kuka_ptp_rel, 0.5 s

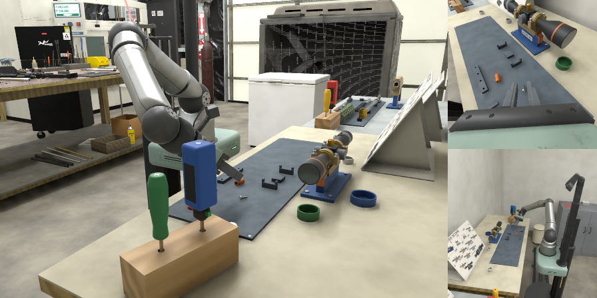R joints 92 54 48 88 10 72 -116, 403 -367 72, 39 67 -63, 86 -51 0, 19. Torso joints 470. Base. Camera 783 -1063 378, -48 82 -30, 87 50 -2

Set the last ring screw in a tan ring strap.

PTP_REL {A1 -1.39, A2 3.89, A3 -1.70, A4 1.59, A5 -1.37, A6 -4.88, A7 -1.90}
